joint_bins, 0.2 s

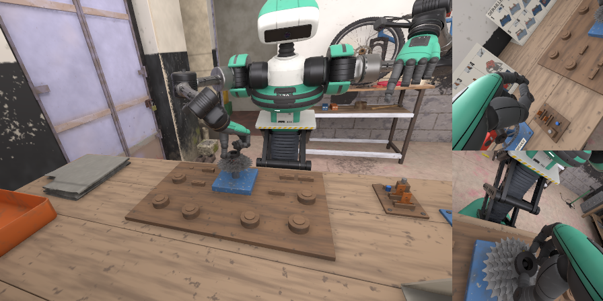R joints 103 34 -95 75 129 -101 -111, 483 -135 119, 0 2 -100, -89 45 1, 22, tips 17 21 107, 17 72 108, 7 44 74, -10 40 66, -21 39 59. L joints 108 94 -66 127 103 -79 12, 395 300 281, 0 -1 -100, -91 42 0, 0, tips 33 -78 94, 29 -110 122, 6 -40 64, -10 -38 59, -22 -37 54. Torso joints 215. Base. Camera 1054 43 421, -85 -31 -43, -29 95 -10

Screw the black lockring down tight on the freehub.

126 120 130 122 120 113 104 50 127 125 128 128 132 128 128 128 128 128 128 128 128 128 128 128 128 128 128 128 128 128 0 128 128 128 128 128 128 128 128 128 128 128 128 128 128 128 128 128 128 128
